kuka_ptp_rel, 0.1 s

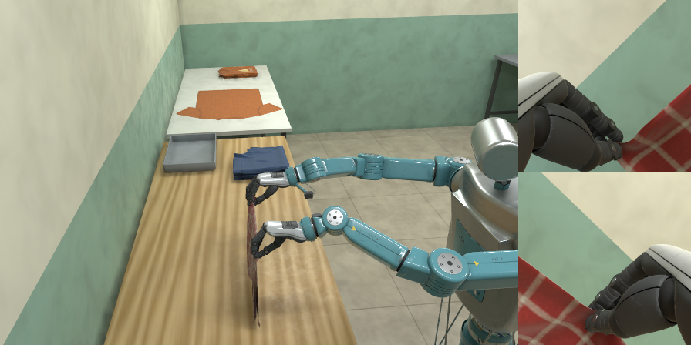R joints 102 18 -71 56 30 -49 50, 822 -159 301, 59 0 -81, 81 -1 59, 0, tips 15 40 126, 21 53 126, 4 51 126. L joints 102 9 -69 49 25 -50 51, 824 96 298, 59 0 -81, -81 1 -59, 0, tips 14 -40 124, 22 -52 126, 4 -52 126. Torso joints 217. Base. Camera 890 1010 1018, -7 -88 -46, -100 9 -2

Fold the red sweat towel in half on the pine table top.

R: GRIP(0.3)
